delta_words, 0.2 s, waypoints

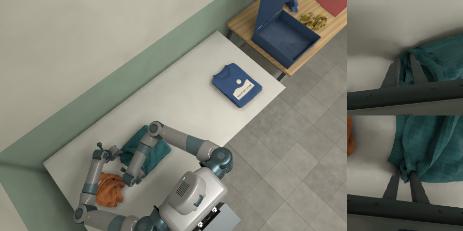R -237 1608 130, 16 98 14, 72 -21 66, 26. L -409 1606 293, 24 95 22, 70 -32 63, 26. Base. Camera 2425, -1 94 35, 100 1 0

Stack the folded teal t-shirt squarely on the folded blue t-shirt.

R right 4 down 1 away 4 tipaway 3 tipright 3 close 6 L right 3 away 3 tipaway 3 tipright 4 close 6 B500500500
